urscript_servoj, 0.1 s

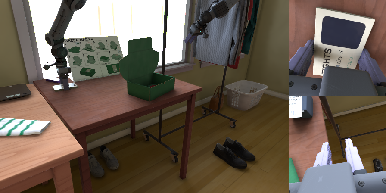R joints -34 66 -76 136 74 -25 23, 133 -279 262, 64 0 -76, 0 -100 0, 30. L joints 29 41 -59 37 -46 -11 -24, 384 502 13, 0 0 -100, -100 3 0, 86. Torso joints 725. Base. Camera -832 752 429, 76 -53 -39, -57 -82 1
servoj([-0.5986, 1.1533, -1.3207, 2.3704, 1.2901, -0.4308, 0.4008]) # right
rq_move(173) # right
servoj([0.5012, 0.7147, -1.0268, 0.6373, -0.8080, -0.2007, -0.4170]) # left
rq_move(22) # left
set_torso([0.725])
set_base([0.000, 0.000, 0.0000])

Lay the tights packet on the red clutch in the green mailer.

rq_move(39) # left
